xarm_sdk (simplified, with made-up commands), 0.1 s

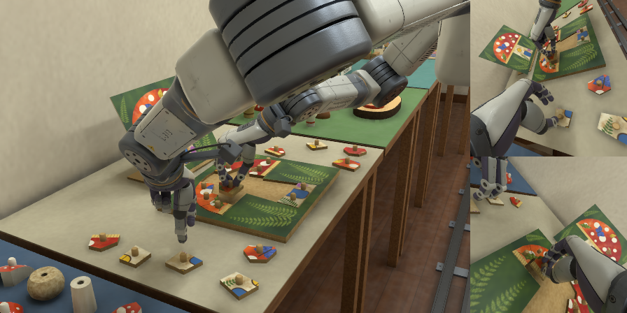R 497 70 57, 17 0 -98, 95 28 17, 3, tips 15 37 125, 24 58 126, 6 52 126, -10 41 61, -21 40 55. L 474 296 70, 0 -1 -100, -43 90 -1, 33, tips 15 -22 124, 24 -71 126, 6 -71 126, -10 -40 66, -21 -39 59. Base. Camera 82 882 483, 41 -83 -38, -90 -44 -2
right.set_servo_cartesian([496.9, 70.4, 57.1, 170.4, 2.7, 106.1])
right.set_gripper_position(28)
right.move_thumb(15.5, 36.8, 124.8)
right.move_index(23.5, 57.8, 126.0)
right.move_middle(5.8, 52.2, 125.9)
right.move_ring(-9.7, 40.8, 60.6)
right.move_little(-21.3, 40.2, 54.9)
left.set_servo_cartesian([474.1, 296.1, 70.3, -179.7, -0.2, -154.5])
left.set_gripper_position(295)
left.move_thumb(14.9, -22.5, 124.2)
left.move_index(24.0, -70.8, 125.6)
left.move_middle(6.0, -70.8, 125.5)
left.move_ring(-10.2, -40.1, 66.1)
left.move_little(-21.3, -39.2, 59.2)
base.move(0.0, 0.0, 0.0)

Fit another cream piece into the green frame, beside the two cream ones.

right.set_servo_cartesian([496.5, 71.3, 49.1, 170.4, 2.6, 106.2])
right.set_gripper_position(0)
right.move_thumb(16.3, 42.5, 123.4)
right.move_index(22.8, 53.9, 124.6)
right.move_middle(5.8, 50.6, 125.3)
right.move_ring(-9.8, 40.9, 60.3)
right.move_little(-21.0, 40.2, 54.9)
left.set_servo_cartesian([473.3, 304.6, 65.3, -179.8, -0.2, -154.1])
left.set_gripper_position(297)
left.move_thumb(14.9, -22.6, 124.2)
left.move_index(23.9, -70.6, 125.6)
left.move_ring(-10.2, -40.3, 65.4)
left.move_little(-20.9, -39.1, 59.2)
